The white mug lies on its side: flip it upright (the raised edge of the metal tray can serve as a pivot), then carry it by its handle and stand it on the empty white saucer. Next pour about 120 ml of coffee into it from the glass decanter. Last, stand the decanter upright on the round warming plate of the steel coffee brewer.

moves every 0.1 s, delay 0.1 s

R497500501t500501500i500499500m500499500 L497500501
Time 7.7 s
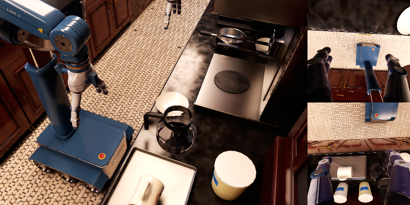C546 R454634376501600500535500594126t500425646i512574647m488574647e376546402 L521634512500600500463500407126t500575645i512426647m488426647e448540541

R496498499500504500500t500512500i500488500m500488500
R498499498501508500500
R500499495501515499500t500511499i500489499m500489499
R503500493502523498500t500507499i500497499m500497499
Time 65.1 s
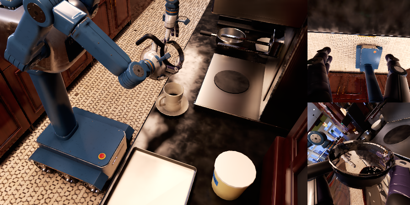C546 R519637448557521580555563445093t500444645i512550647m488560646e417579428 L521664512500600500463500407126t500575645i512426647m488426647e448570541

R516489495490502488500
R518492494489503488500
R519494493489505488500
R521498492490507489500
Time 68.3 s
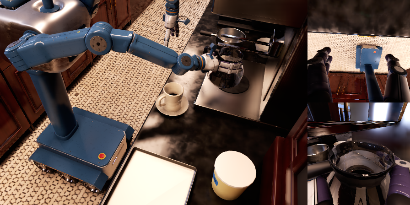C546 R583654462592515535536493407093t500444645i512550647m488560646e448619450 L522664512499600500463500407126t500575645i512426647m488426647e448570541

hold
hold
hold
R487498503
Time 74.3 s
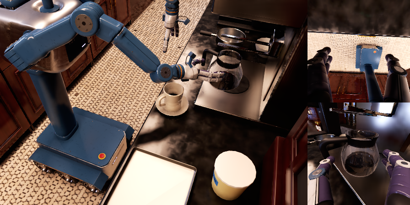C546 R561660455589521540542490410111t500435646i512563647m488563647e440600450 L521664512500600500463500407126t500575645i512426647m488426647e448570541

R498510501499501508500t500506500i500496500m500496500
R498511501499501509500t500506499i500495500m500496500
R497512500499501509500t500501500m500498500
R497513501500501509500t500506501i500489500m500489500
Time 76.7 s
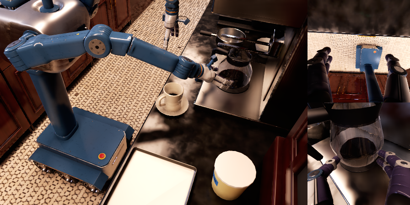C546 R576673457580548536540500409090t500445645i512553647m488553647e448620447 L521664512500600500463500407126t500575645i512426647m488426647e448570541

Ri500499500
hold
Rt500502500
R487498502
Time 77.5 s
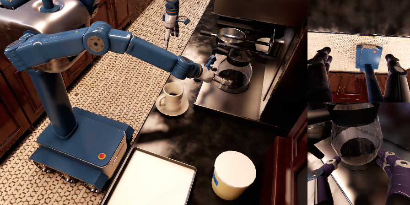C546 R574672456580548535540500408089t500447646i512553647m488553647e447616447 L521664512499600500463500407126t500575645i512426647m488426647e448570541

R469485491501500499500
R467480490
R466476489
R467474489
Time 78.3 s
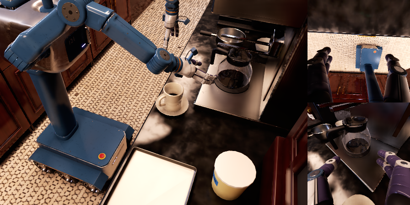C546 R552655445581546535540500408090t500446646i512553647m488553647e432589447 L521664512499600500463500407126t500575645i512426647m488426647e448570541

R490493498
R493496501
hold
hold
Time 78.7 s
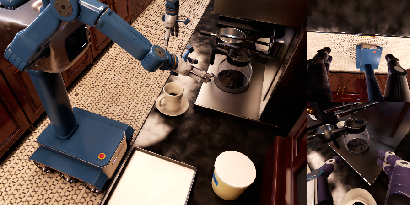C546 R549652443581547535540500408090t500446646i512553647m488553647e429585447 L521664512500600500463500407126t500575645i512426647m488426647e448570541

hold
hold
hold
hold
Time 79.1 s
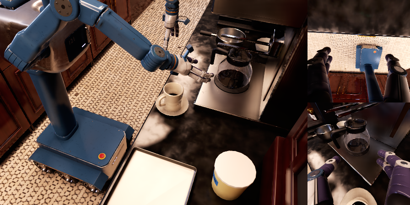C546 R549652443581547536540500408090t500446646i512553647m488553647e429585447 L521664512500600500463500407126t500575645i512426647m488426647e448570541

hold
hold
hold
hold
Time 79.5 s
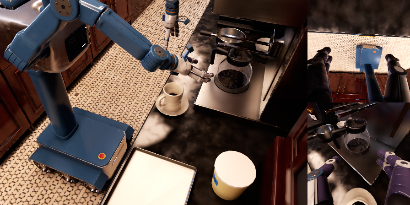C546 R549652443581547536540500408090t500446646i512553647m488553647e429585447 L521664512500600500463500407126t500575645i512426647m488426647e448570541

hold
hold
hold
hold
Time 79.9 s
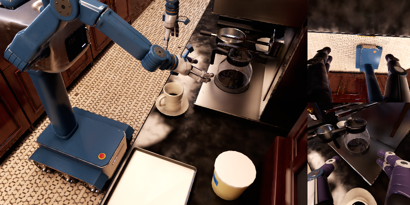C546 R549652443581547536540500408090t500446646i512553647m488553647e429585447 L521664512500600500463500407126t500575645i512426647m488426647e448570541

hold
hold
hold
hold
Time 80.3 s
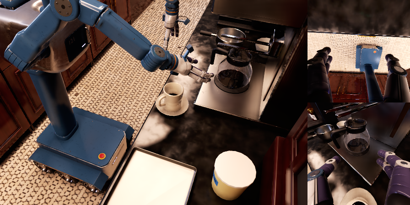C546 R549652443581547536540500408090t500446646i512553647m488553647e429585447 L521664512500600500463500407126t500575645i512426647m488426647e448570541

done
